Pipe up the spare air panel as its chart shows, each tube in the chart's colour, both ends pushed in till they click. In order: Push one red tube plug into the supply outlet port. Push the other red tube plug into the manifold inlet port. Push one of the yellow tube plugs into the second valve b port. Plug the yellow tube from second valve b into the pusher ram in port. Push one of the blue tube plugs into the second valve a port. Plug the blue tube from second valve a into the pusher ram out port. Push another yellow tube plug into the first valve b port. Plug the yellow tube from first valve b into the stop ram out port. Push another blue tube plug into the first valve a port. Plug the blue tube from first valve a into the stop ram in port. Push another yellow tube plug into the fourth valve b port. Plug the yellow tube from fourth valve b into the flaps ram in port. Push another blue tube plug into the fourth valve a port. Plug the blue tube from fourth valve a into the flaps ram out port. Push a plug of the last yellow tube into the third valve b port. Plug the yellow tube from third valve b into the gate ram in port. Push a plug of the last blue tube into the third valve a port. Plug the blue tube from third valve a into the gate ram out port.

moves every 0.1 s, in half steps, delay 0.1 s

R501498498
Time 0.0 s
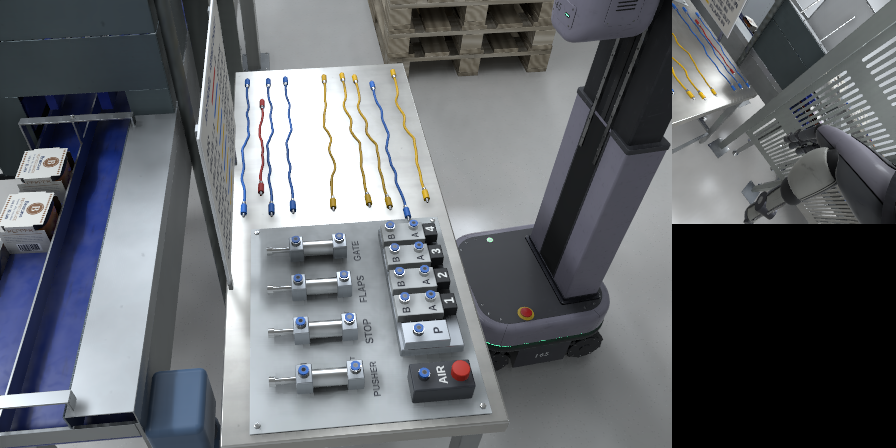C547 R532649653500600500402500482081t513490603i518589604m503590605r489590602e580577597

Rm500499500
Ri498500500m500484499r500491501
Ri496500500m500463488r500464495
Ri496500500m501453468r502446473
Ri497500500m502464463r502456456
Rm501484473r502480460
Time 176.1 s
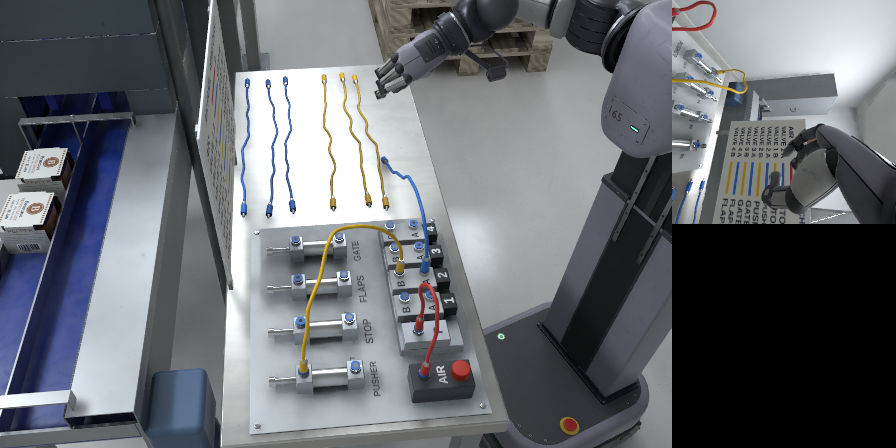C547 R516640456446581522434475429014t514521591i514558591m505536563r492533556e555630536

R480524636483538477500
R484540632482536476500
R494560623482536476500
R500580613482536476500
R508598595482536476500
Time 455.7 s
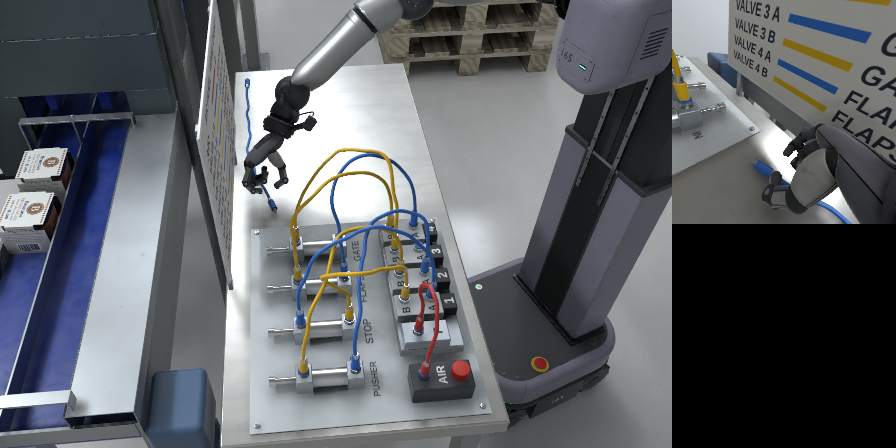C547 R464716475520587454408500460013t514522591i514558591m505537563r491534555e534640529

R509536480500504500500t500503499i500497499
R506536485t501506498i501495498m500500497r500500498
R507532492t500500499i500499500m499500500r501500500
R505520496t500502499i500497499m500500499r500500499
Rt500496501i499502501m500500502r500500501
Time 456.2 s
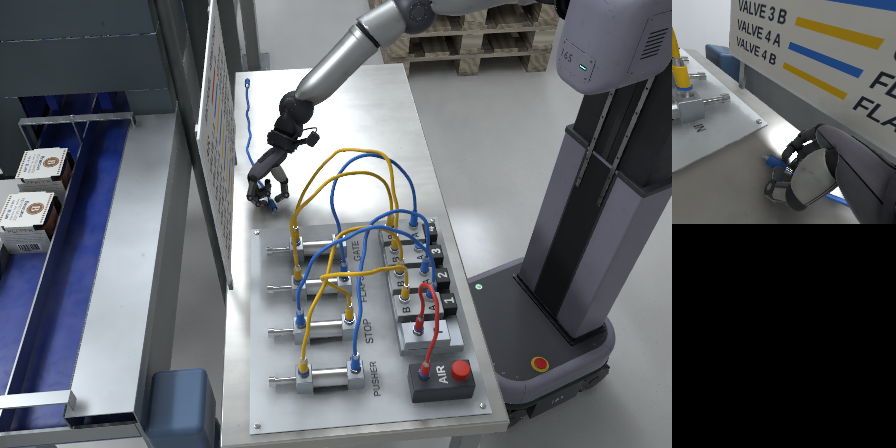C547 R465723472519587454407500462007t514526589i515554590m505537561r492534554e536647526

hold
Rr500500501
Rt500499501i500501501m500500502
Rm500500502
hold
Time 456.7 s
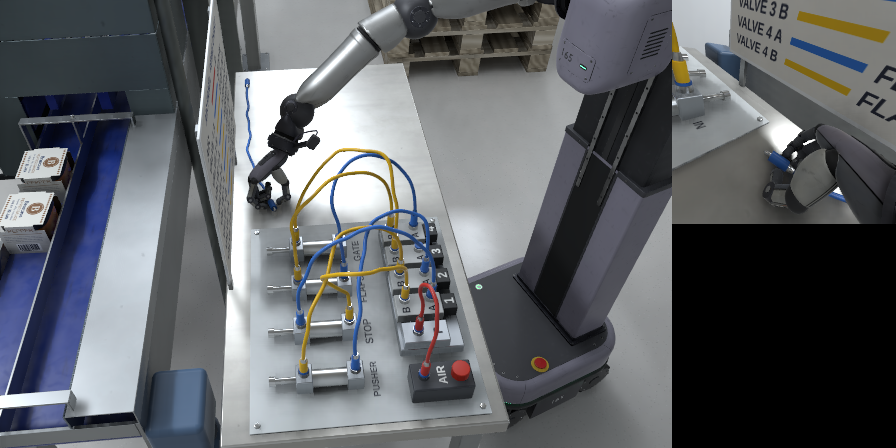C547 R465724472519587454407500462010t514523590i514555591m505536561r492534555e536647526

Rm500500502
Rt500505500i500495500m500500501
hold
Ri500495500
Ri501495500
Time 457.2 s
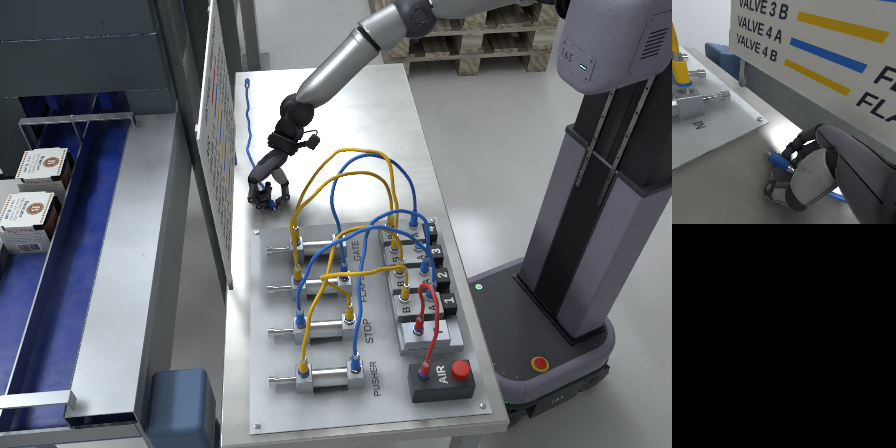C547 R465724472519587454407500462004t515527590i515552592m505536562r492534555e536647526

Rt500497500i500499500
Rt500502498i501495497m500500499r500500499
Rt501508495i502491494m500500498r500500497
Rt501513493i502488492m500500497
Ri502489494m500500497
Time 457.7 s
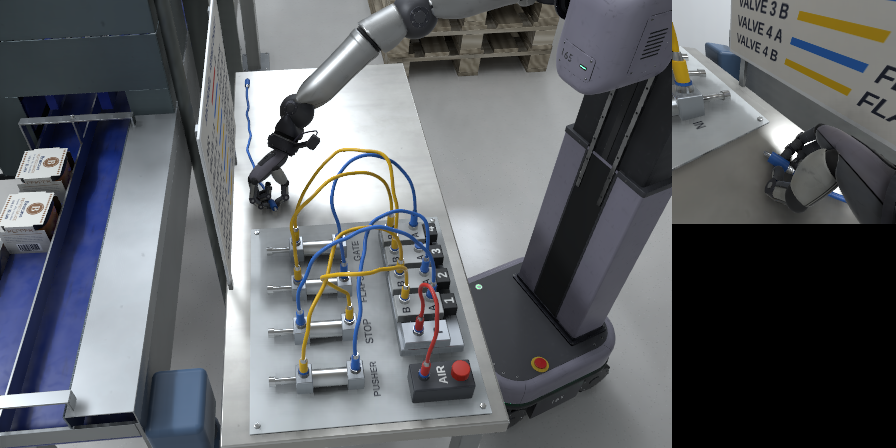C547 R465724472519587454407500462002t515528589i516548590m506536560r492534553e536647526

Rt501509497i500492497r500500498
Rt501510496i497491496m500500497r500500498
Rt502511495i499489494r500500498
Rt502513494i500487493m500500497r500500498
Rr500500498
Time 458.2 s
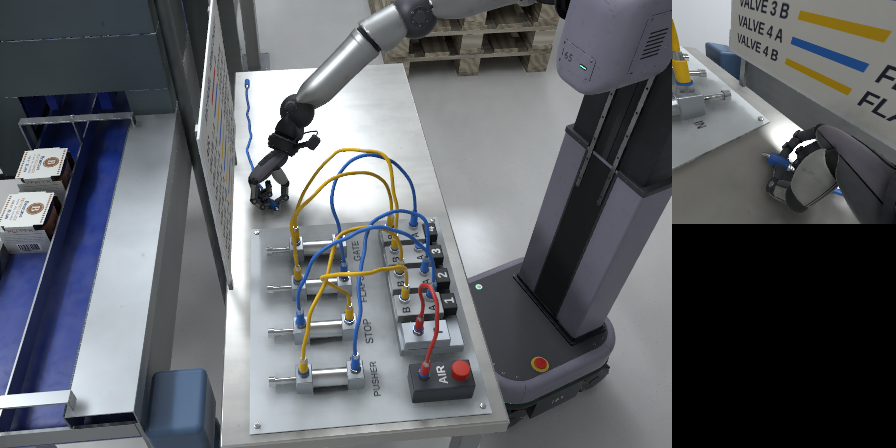C547 R465724472519587454407500462001t515528589i515548591m506536556r492534550e536647526

Rm500501498r500501498
R503498499r500501498
R504484500501500503500
R508468498503500506500
R523456497509502517500t501510496i502490495m500501499r500501499
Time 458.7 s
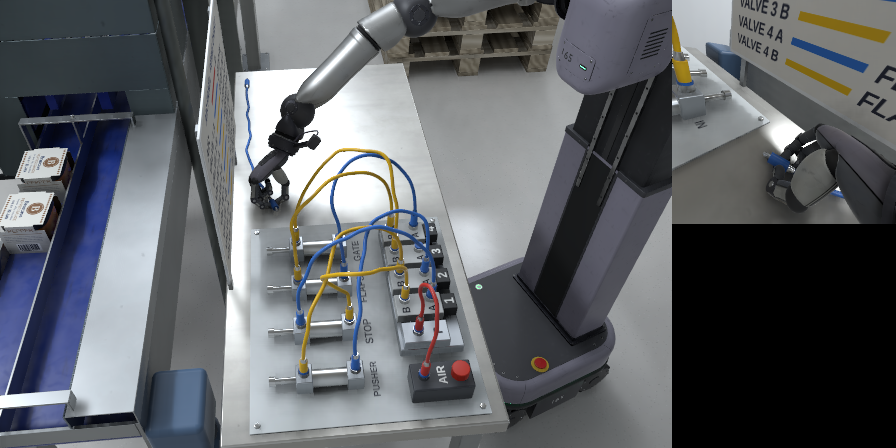C547 R465722472518587454407499462002t514528590i515548591m506537553r492535548e535644527

R544454491516500528500t501506498i501494497
R565462484522498538500
R576470479524494542500t501508497i501492496
R579476479523492543500t502510495i502491495
R578478480522492545500t502511494i502490494
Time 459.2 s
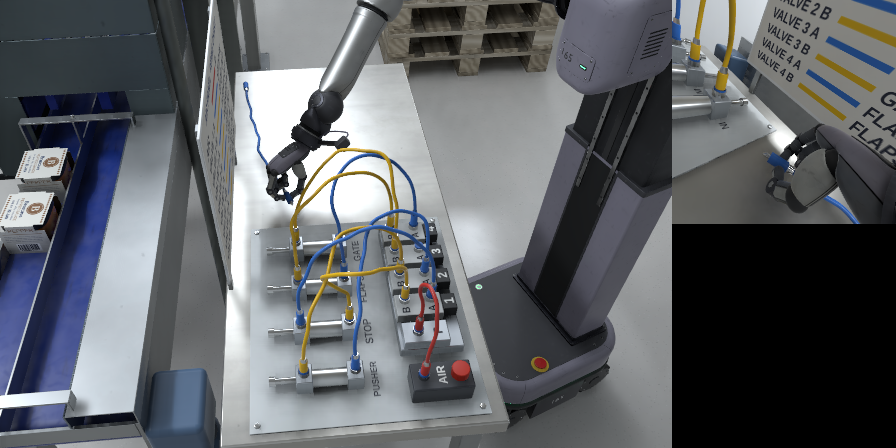C547 R476717470497594467410483460003t514528590i515548591m506538552r492536547e533635543

R574478483522490545500t502510495i502491495
R575478486522490545500t501506497i501494497e505510528
R574476487522488545500e502506520
R576476488522486542500t501507497
R574476492522484542500t501509496i501492495
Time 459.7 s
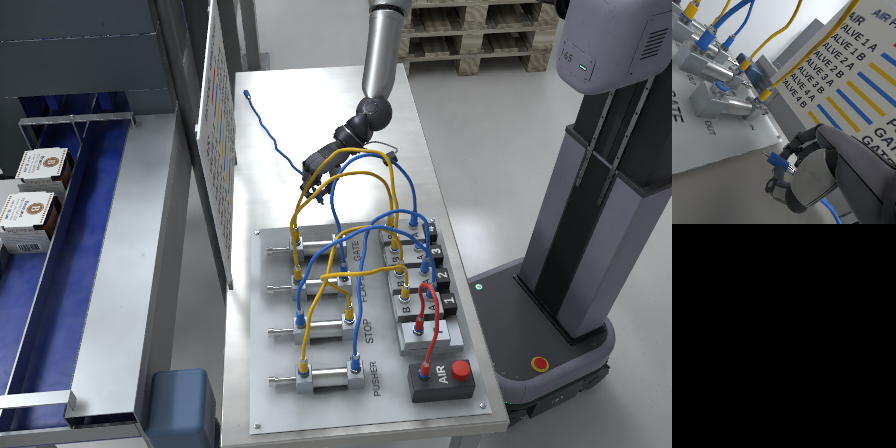C547 R490713468469593480422463449003t515527590i516548591m506538552r492536547e534637549

R573474493523484541500t501511496i501491495
R573474493523482541500t501512495i501490494
R572472495523480541500t501511495i501491495
R572472495524480539500t502512494i502490494
R570472494524478539500t502513493i502488493e497488485
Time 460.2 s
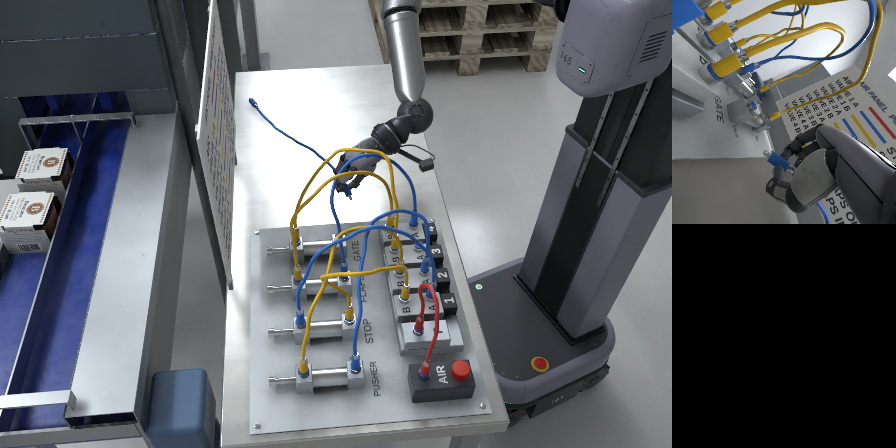C547 R503707467446583488442453434002t514528590i515548591m506538552r492536547e534634548

R570472494524476539500t502514492i503487492e498490483
R569474491525476537500t501512494i502489494e499492478
R569476489526474536500t501508496i501493496
R569478484526474536500t501506497i501494497
R568480482524472535500
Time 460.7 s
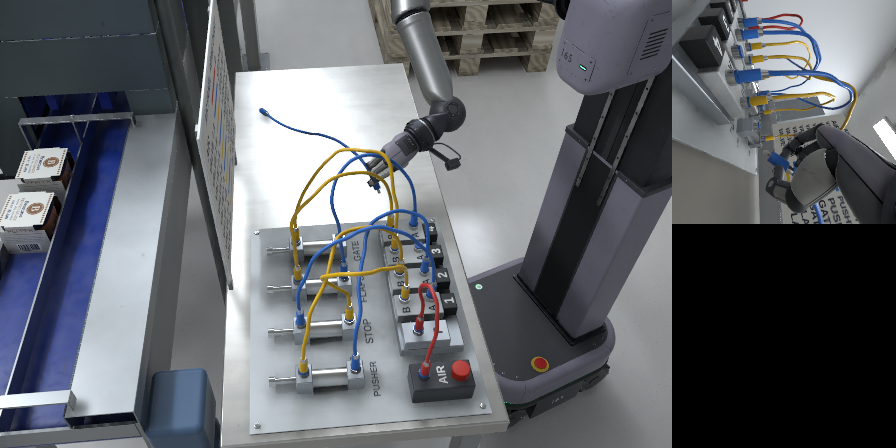C547 R516701466428569490467453418003t515528590i516548591m506538552r492536547e533632543

R569482477525472533500
R564486472525470533500
R563490467526470531500
R560494463527470529500
R557496457528470528500e507486439
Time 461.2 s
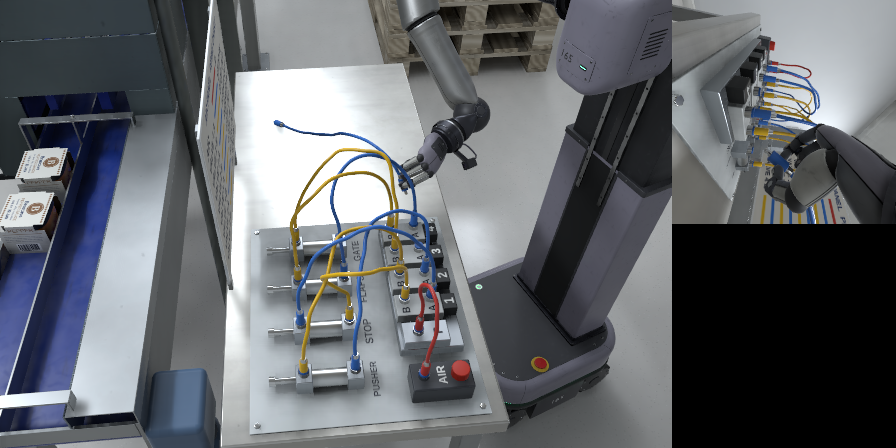C547 R528698461417553484495464407003t515527590i516548591m506538552r492536547e534629532

R556498447533474526500e511488428
R555498437536480525500e516486419
R548500424542488524500e525488404
R543500414543494522500e534490397
R531502402537498516500e539498400
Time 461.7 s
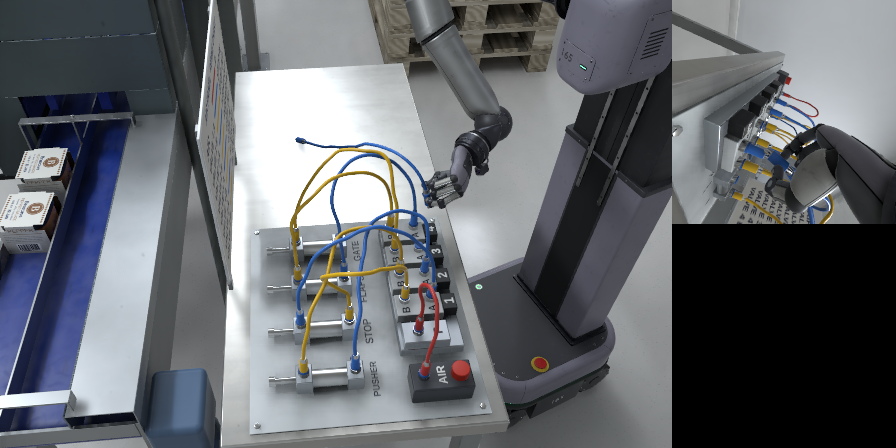C547 R538698448410542485511489401003t516527590i516548591m506538552r492536547e538627516

R518504397526500510500t500508497e538504413
R494504414515500506500t500509496i501492496e529508441
R473504438t500511495i501491495e514506471
R458508469t501512494i502489494
R455512490t501513494i503488493
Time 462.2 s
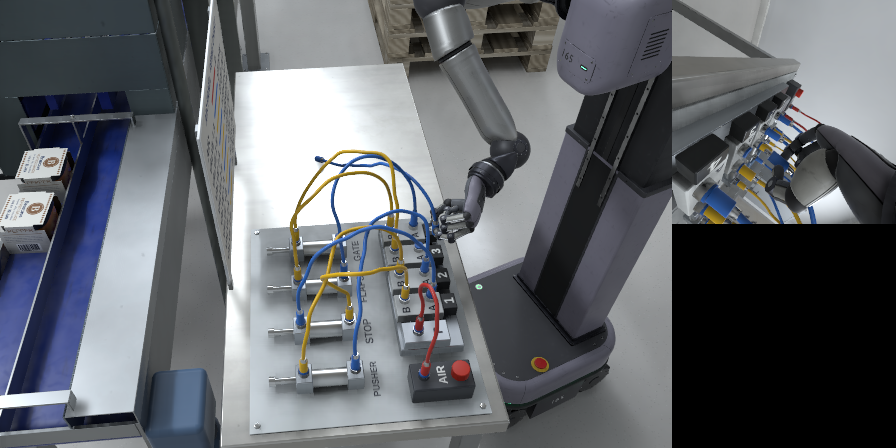C547 R537699432408538490512502401002t515528590i515548591m506538552r492536547e543628504

R467512502t500509496i501492496
R482508503t500506497i501494497
hold
hold
hold
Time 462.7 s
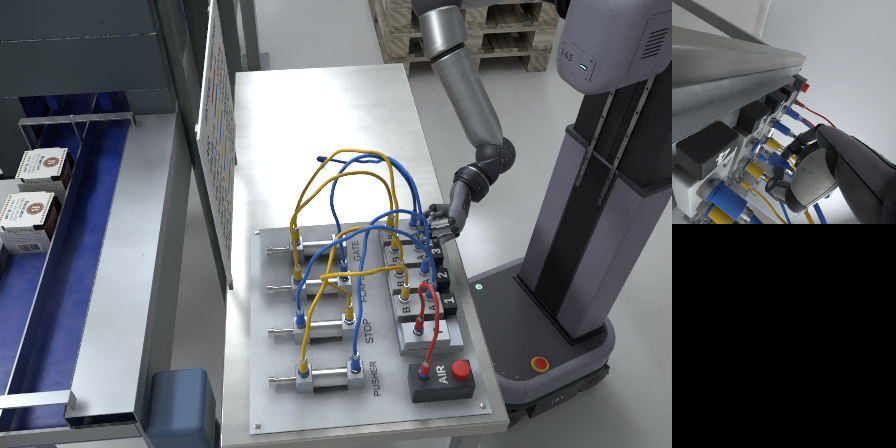C547 R532701432408538490512502401003t515528590i515548592m506538552r492536547e542628506

hold
hold
hold
hold
hold
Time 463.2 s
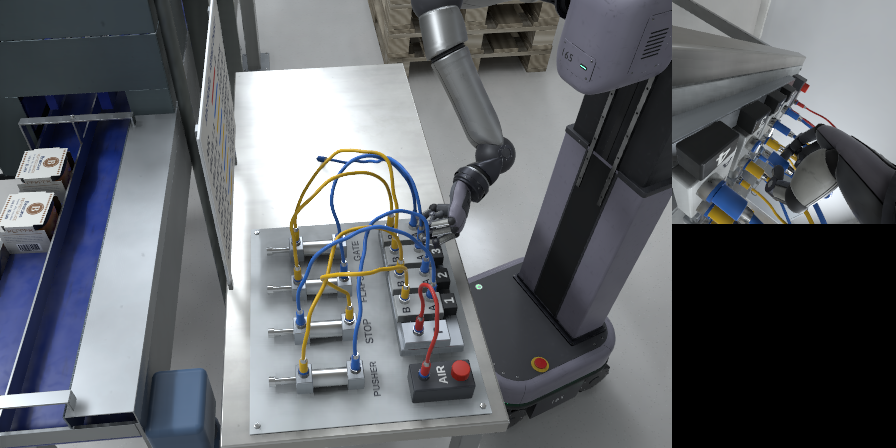C547 R532701432408538490512502401003t515528590i515548592m506538552r492536547e542628506

hold
hold
hold
hold
hold
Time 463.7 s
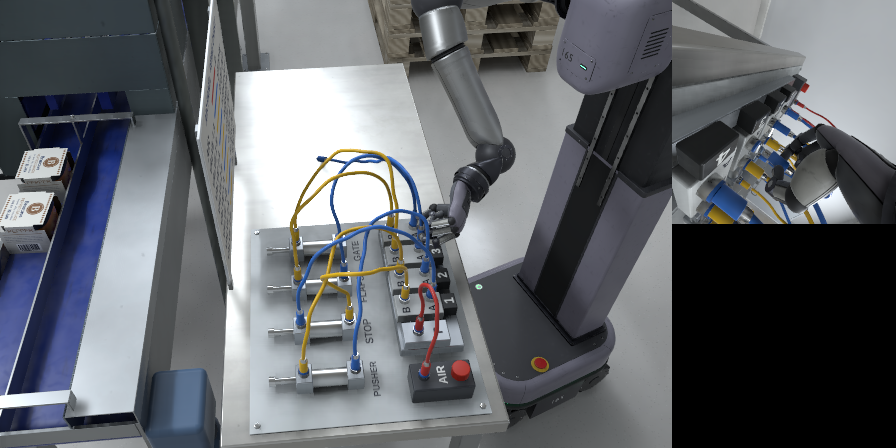C547 R532701432408538490512502401003t515528590i515548592m506538552r492536547e542628506

hold
hold
R501506498506500501500
R501510498508500502500
R501514498508500502500
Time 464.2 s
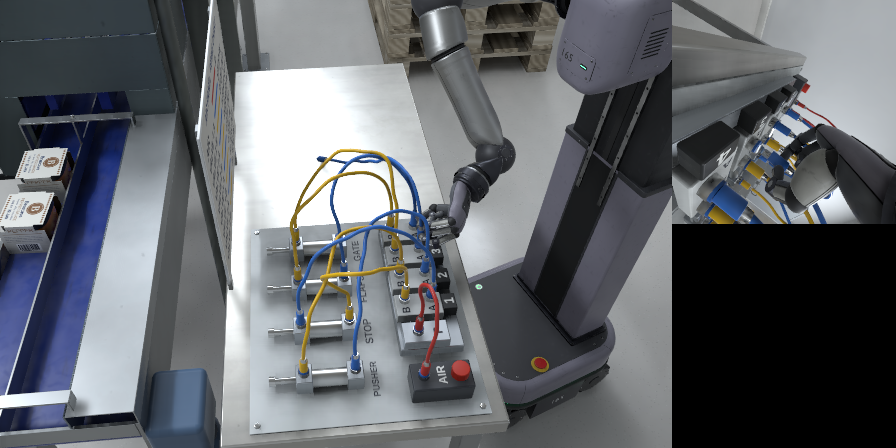C547 R532701432408538490512504401003t515528590i515548592m506538552r492536547e542629505

R500512500
R499512502
R499512502
R501514503
R500516504
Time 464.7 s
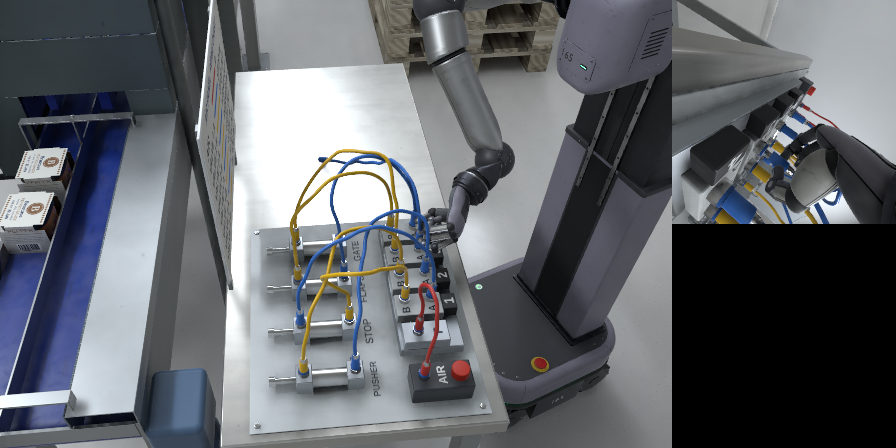C547 R532704432408538491512505401003t515528590i515548592m506538552r492536547e543630504

Rt500508497i502492496
R501510503t500509497i502491495
Rt501510496i502489494
Rt502512495i502488493
Rt503513494i502487492
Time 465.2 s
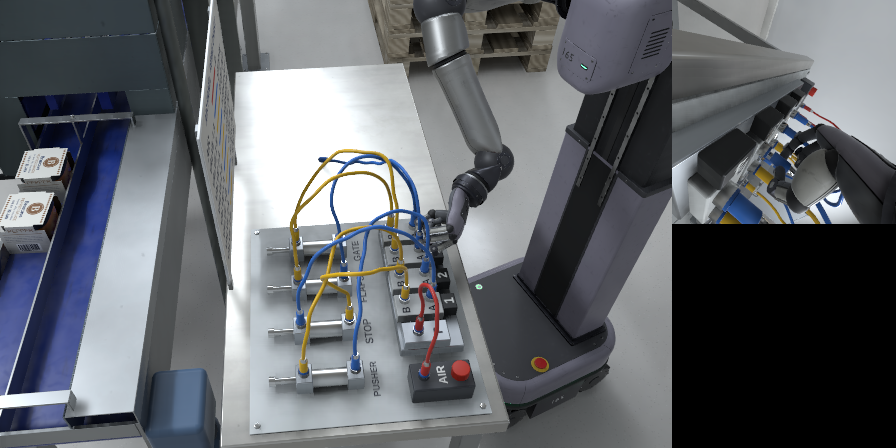C547 R532705433408537491512505401002t513528590i516548592m506538552r492536547e543631504

Ri502486491
hold
hold
R500502500t501507497i501493496
R501500498t499500500i500499500
Rt500498500i500501500
